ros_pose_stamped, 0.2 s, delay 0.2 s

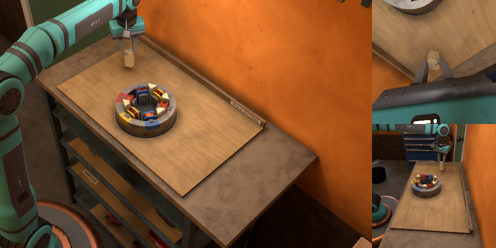R 583 327 117, 0 0 -100, -98 18 0, 30. Camera 119 -855 1197, 34 56 -76, 88 -47 5
pose: {position: {x: 0.5835, y: 0.3271, z: 0.1171}, orientation: {x: 0.642, y: -0.767, z: 0.002, w: 0.001}}
gripper: {position: 0.0295}

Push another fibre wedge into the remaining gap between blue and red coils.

pose: {position: {x: 0.5757, y: 0.3065, z: 0.1668}, orientation: {x: 0.635, y: -0.773, z: 0.002, w: 0.001}}
gripper: {position: 0.0000}
